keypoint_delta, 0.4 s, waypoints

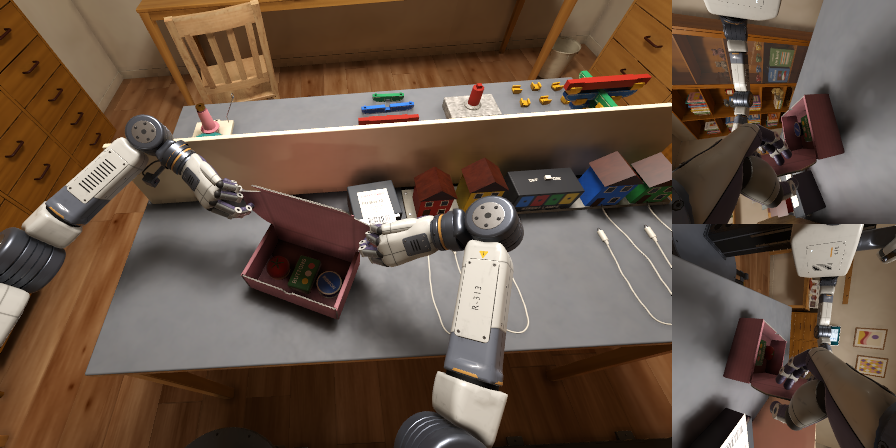R 55 542 317, -38 67 64, -86 0 -51, 24, tips 15 27 125, 24 66 125, 6 66 125, -10 40 66, -21 39 59. L -234 543 429, 71 67 21, -29 0 96, 26, tips 15 -26 124, 24 -69 125, 6 -66 125, -10 -40 66, -21 -39 60. Base. Camera 696, -5 83 55, 100 5 0

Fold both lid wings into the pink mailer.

R496505505489500493513500508t500507500i500492500m500492500r499500500l501500500 L506504501503500490496500512t499494500i500504500m500508500r500500500l500500500
